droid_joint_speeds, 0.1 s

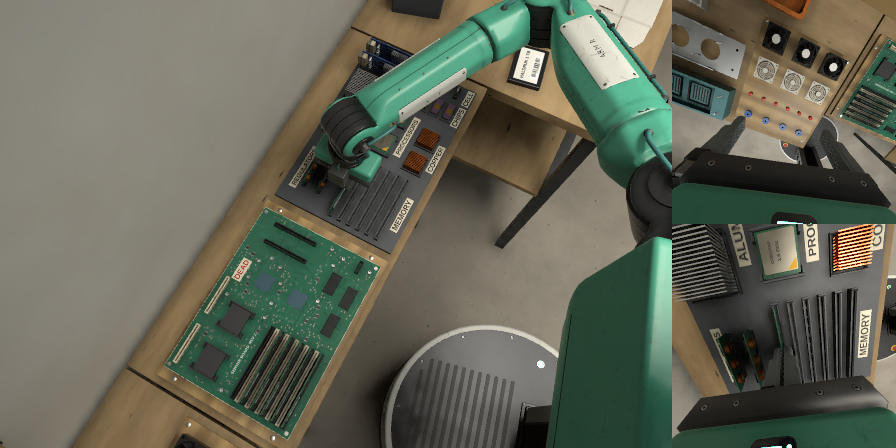R joints 60 63 -77 112 -108 82 -28, 503 -337 12, 0 0 -100, -97 23 0, 2. L joints 92 65 -83 115 95 -98 51, 511 333 224, 0 0 -100, 0 -100 0, 110. Torso joints 635. Base. Camera 399 97 981, 10 -33 -94, -96 -27 0

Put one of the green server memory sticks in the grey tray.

[0.01, -0.03, -0.01, 0.00, 0.00, 0.04, 0.03, 0.89, 0.00, 0.00, 0.00, 0.00, 0.00, 0.00, 0.00, 0.00, 0.000, 0.000, 0.000, 0.00]
